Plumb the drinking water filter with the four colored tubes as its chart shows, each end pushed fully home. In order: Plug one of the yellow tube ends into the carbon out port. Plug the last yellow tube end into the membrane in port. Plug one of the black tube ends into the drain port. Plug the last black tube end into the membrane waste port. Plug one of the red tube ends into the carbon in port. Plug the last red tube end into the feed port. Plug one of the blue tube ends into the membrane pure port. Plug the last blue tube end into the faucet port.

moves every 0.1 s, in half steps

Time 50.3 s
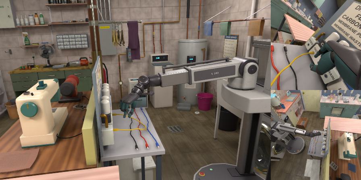C518 R483617503478594476438467429010t515527622i515568623m506536587r491531578l481532570e533577542

R515502460484522474500
R514504459482522473500
R514506459481522475500
R514506459482520476500
R512506457484522474500
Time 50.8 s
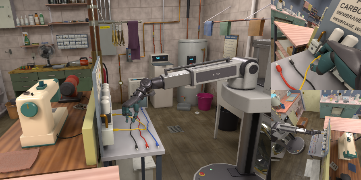C518 R487619491494593463419474448010t515527622i515568623m506536587r491531578l481532570e536578533

R511508459482522473500
R514508459481522475500
R514508459482522476500
R514508459482520476500
R514508459482520476500
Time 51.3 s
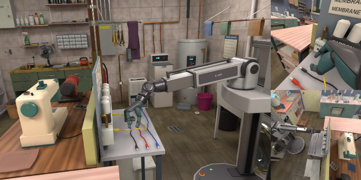C518 R491621479506585448406488469010t515527622i515568623m506536587r491531578l481532570e538581524

R514512459482522473500
R510526468484522474500
R506542480484520477500
R503560492489514485500
R502570501
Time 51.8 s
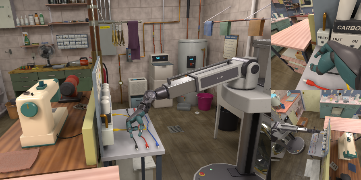C518 R494631472511576436401503486010t515527622i515568623m506536587r491531578l481532570e539589518

R501558503
R501540503500500500500
R501518503l501500501
hold
R499500502
hold
R499502502t500502500i501497500
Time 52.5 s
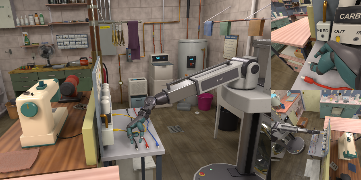C518 R494638472511576436401503486010t515527622i515568623m506536587r491531579l482532571e539597518

R498508503t500503499i501496499
R498514503t500509498i501490499m500499498r500500497l501500498
R499520504t500499500i500501500m501500500r500500499l501500500
R501524503t500505499i500496500m500499499r500500498l501500500
R501522503t500498501i500504500m500500501r500500501l500500501
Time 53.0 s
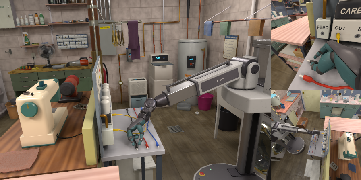C518 R494643472511576436401503486003t515531621i516563622m507536586r491531578l482532570e539600519

R499516502t500503499i500495499m500500499r500500499
R498512503t500498501i500499500m500501501r501500500
Rt500502501i501496499r500500499
R501502503t500502501i501497499
Rt499504501
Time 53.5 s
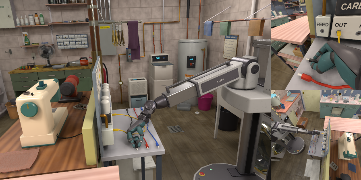C518 R494645472511576436401503486000t516533622i517560622m506537587r491531578l482532570e539602519

Rt500506498i500501500m500499499
Rt501517493i501488497m500498496r500499496l501500498
Rt503528485i504476491l502499496
R498502499t503528485i505473489m500498496r500499496
R501502488t503530485i506471487m500498496r500499496l502500496
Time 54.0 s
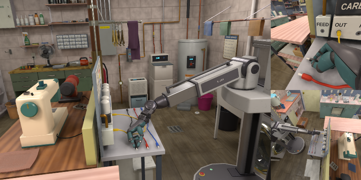C518 R494645472511576436401503486000t517538620i516559622m506535583r491530575l483531566e539602519

R504504473t503529485m500498496r500499496l502500496
R507504454t503530484i505471487m500499496r500499496l501499496
R509504441m500499496r500499496l501499496
R506504446m501499496r500499496l500500496
R504504459l500500498
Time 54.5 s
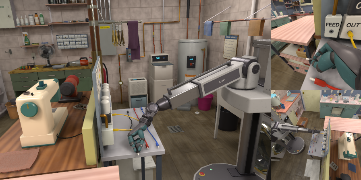C518 R496645463511576436401503486000t516539621i517559622m506533578r492529570l484530560e540602509

R503504478t502521490i503478492m500500501r500501500l500500502
Rt500504497i500493498m500501503r500501503l500499505
Rt499492501i499504501m499504510r500502509l499501508
Rt499491501i499505501
Rt499491502i499505501r500501503l500501505
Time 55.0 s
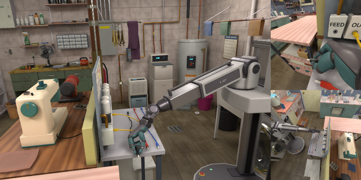C518 R496645458511576436401503486001t515534621i516563622m506535584r492530576l482531566e540603507

Rr500501502l500502505
Rt500499500i500501500
Rl500501502
hold
hold
hold
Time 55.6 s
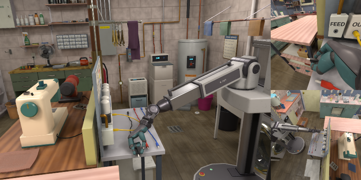C518 R496645458511576436401503486006t515530622i515565623m506536586r492531579l482532570e540603507

R495500504501496491500t501503500
R491500506501492484500t500504500i500499500
R492500504502492487500t500504500
Rt500504500i500498500
Rt500504500i500498499
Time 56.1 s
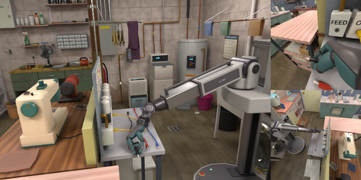C518 R495646459520575437402511481001t515534622i516564623m506536586r492531579l482532570e535601507

Ri500496499
Rt500503500i500499500
Rt501502499i500501501r500500499
Rt501507497i501497499m500499497r500499496l501500498
Rt501510496i501491498m500498496l501499496
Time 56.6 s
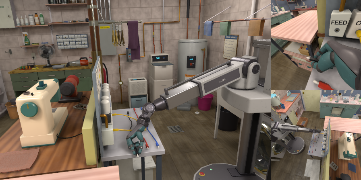C518 R496645459520575437402511481000t515537621i516564622m506536586r492531578l482532570e535601507

Rm500498496r500499496
Rt501505498i501494499m501498496r500499496l501499496
Rt501503499i501497500m501498496r500499496l501499496
Rm500499496r500499496l501500496
Rt501505498i500496499m500499496r500499496l501500497
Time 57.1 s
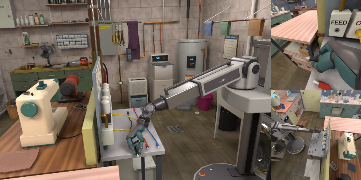C518 R496646459520575437402511481000t515537621i516563622m507533579r492530572l483531563e535601507

R499498502t500507498i500493498m500499496r500499496l501500497
R499486502t501507498m500499496r500499496
R501470503i501494499r500500496
R498448506500504500500m500500497
R498432511500508500500
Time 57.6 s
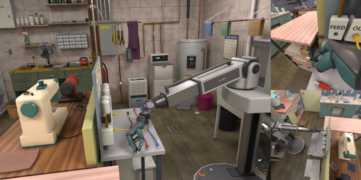C518 R495639459520575437402511482000t515538621i516562622m507532574r492529567l484530559e536596508

R500424522502516501500
R502432533502526501500
R503452541502534501500t502509498i501493499r499500497
R503476541502536501500t502510497i501491498m500500499l500501499
R505486542502538501500t502512496i501490498m500500498r500500497
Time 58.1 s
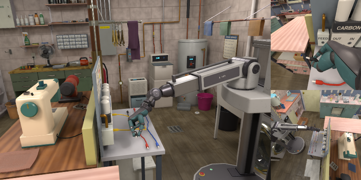C518 R496625466506576435401510503000t515538622i516562622m507532573r492529567l483531559e545583510

R505488542503538502500t502514494i501488497r500500497l500500499
R506488541503538502500t503516494i502487497m500500498r500500497
R506488541503538502500t503518493i502486496
R505488542503540502500
R502490543503538502500
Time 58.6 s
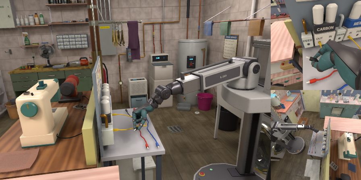C518 R497621478480577440409508540000t515538622i516561622m507533570r492529564l483531557e557580510

R497492544503538502500t503517493
R493492546503538502500
R487494547503540502500
R482496548503540502500
R475498551503538502500
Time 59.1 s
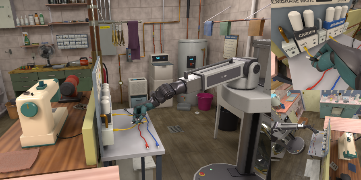C518 R494619490459578452428505570000t515539622i516561622m507533570r492529564l483531557e560579508

R468500553504538501500
R463502555503538499500
R459504557502540501500
R455504559503540502500t502514494i502488497l501500500
R452504559504538501500t502516493i502486496
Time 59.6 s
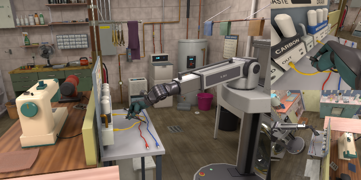C518 R484619506444578471457503590000t516538622i516561622m507533570r492529564l483531557e550579507

R452506557504536501500t502517493
R452512552503534502500i502485496
R456526543502528501500t501511496i502490498
R463538533502520501500t500509496i501491498
R471536521502512501500t500507497i501495499l501500501
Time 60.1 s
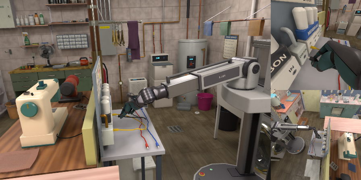C518 R472624518438577489483500598000t516538622i516561622m507532570r492529564l483531556e535585507

R480526515500506500500t500508497m500500501r500501499l501500502
R489514509m500500502r500501500
hold
hold
hold
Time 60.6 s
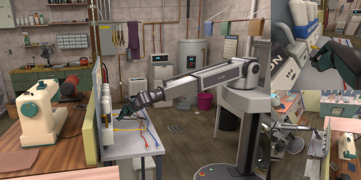C518 R470628520437577490485500599000t515537622i516561622m507532572r492529565l483531557e531588507

hold
hold
hold
R499502502501500498500
R496502502502498494500
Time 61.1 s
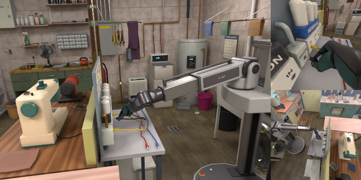C518 R470628520438578491485500599000t515537622i516561622m507532572r492529565l483531557e531588507

R496504502500496493500
R494502501500498493500
R492502502
R487500501
R487500501
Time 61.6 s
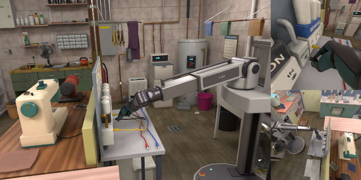C518 R468629520442581490484500599000t515537622i516561622m507532572r492529565l483531557e528587507

R488498499
R490498500
R491498499
R493500500t503511496i501493499
R494500501500498500500t504512495i501492498m500500499r499500498
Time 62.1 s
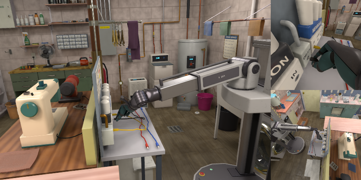C518 R466628520442581490484500599000t514538622i516561622m507532572r492529565l483531557e526587506

Rt504514495i501490498
Rt504515494i502488497m500500498l501500500
Rt504516493i502486496
Rt505520491i503481494
R498500499500504500500t506529485i505471489m500500501l500500501
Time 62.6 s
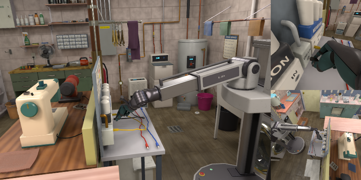C518 R466628520442581490483500599000t514539622i516562622m507533570r492529565l483531557e526587507

R498500499500508500500t507530483i506470488m500500501
R493500495t506531482i506469487m500500499
R488500497500502500500t506530483m500500499l501500500
R486500495r500500498
R483502493
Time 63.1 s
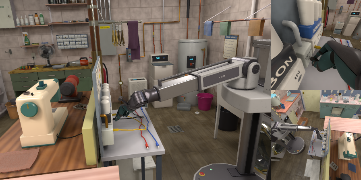C518 R465628519441581493487500599000t514540621i516562622m507533570r492529564l483530557e524587504

R482502490
R481502489
R482502490
R481502492t506527484
R482504495
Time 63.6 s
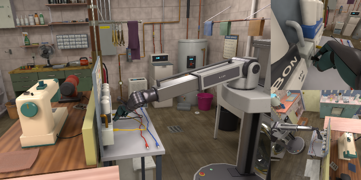C518 R463628518441581493488500599000t512543620i515565623m507533570r492529564l483530557e522587503

R485502497
R493502500
R501502503
R504500505
R507500507
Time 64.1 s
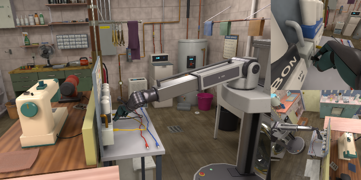C518 R463628518441581492487500599000t512543620i515564623m507533570r492529564l483530557e523587504

Rt506524487i506469489
R505498503t505526486i506468488
Rt505528484i506467487
hold
hold
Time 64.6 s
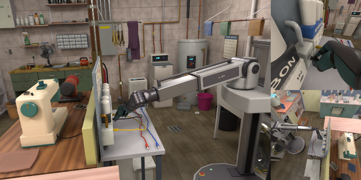C518 R463628518441580492487500599000t513542621i516563622m507533570r492529564l483530557e523587504

hold
hold
hold
hold
hold
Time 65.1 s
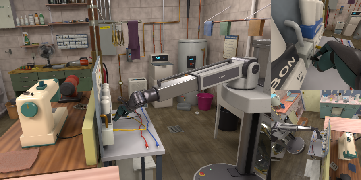C518 R463628518441580492487500599000t513542621i516563622m507533570r492529564l483530557e523587504

hold
R503498502t503522488i504475491r500500499
R501498503t501508497i501491498
Rt500499500i501500500r499500500l499500500
Ri501500500r499500500l499500500
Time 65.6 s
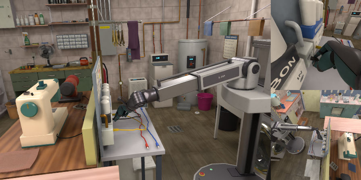C518 R463628518441581492487500599000t513540621i516565623m507533570r492529564l482530556e523587504

R502500501i500501500r500500499l501500500
Rt500500499r501500500l501500500
Rt500498499i499502500
Rt501490500i500506500m500500504r500500503l500500502
Rt501485501i499510500m500501505r499499506l500501508
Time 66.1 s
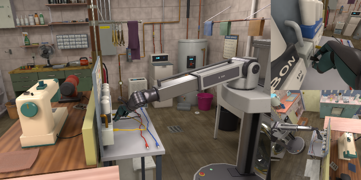C518 R464628518441581492487500599002t514534621i516570623m507533572r492529566l482530558e523587504

Ri499507500m500502511r499501509l500500507
Rt501493501i499502500m500502507l500501509
R501498503t501500501m499503511r499503508l500502509
R505488503i500496500
R510474507i500496500
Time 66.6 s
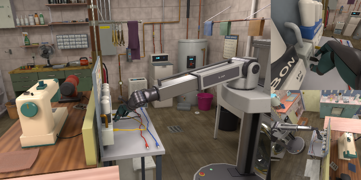C518 R465627518441581492487500599013t515526622i515573623m506536586r491532578l482532570e524586504

R520458516497504501500i500496500
R528450534496510499500i500496500
R521470565490520500500t501505499r500499499l501500500
R511494594487528501500t501500500i500499500
R506510608484532502500t500499500i500499500r500500499
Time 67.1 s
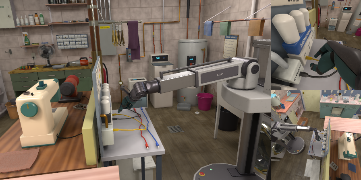C518 R469619531440580495500506600008t515529622i515568623m506536587r491531579l482532570e527578514

R508512609484534502500l500500501
R508512609484536502500
R506512608484536502500
R504514607486534500500
R503516609484534499500
